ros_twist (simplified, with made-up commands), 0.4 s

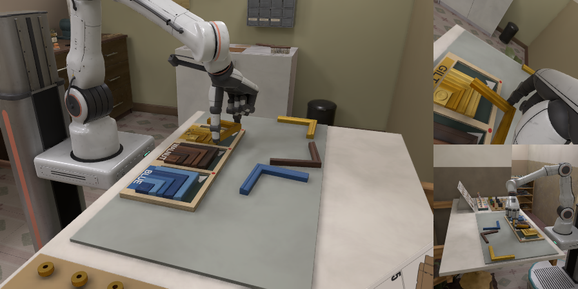R 513 14 96, 1 -1 -100, 20 98 -1, 77, tips 21 0 177, 22 132 179, 9 64 89, -14 60 80, -31 59 72. Base. Camera 767 -878 472, -28 86 -42, 95 31 0

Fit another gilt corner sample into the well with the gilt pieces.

twist: {linear: {x: -0.079, y: 0.184, z: -0.029}, angular: {x: 0.00, y: 0.00, z: 0.61}}
gripper: {position: 0.061}
thumb: {thumb_x: 0.000, thumb_y: 0.000, thumb_z: 0.000}
index: {index_x: 0.000, index_y: 0.000, index_z: 0.000}
middle: {middle_x: 0.000, middle_y: 0.000, middle_z: 0.000}
ring: {ring_x: 0.001, ring_y: 0.003, ring_z: -0.003}
little: {little_x: 0.000, little_y: 0.000, little_z: 0.000}
cmd_vel: {linear: {x: 0.000, y: 0.000}, angular: {z: 0.000}}
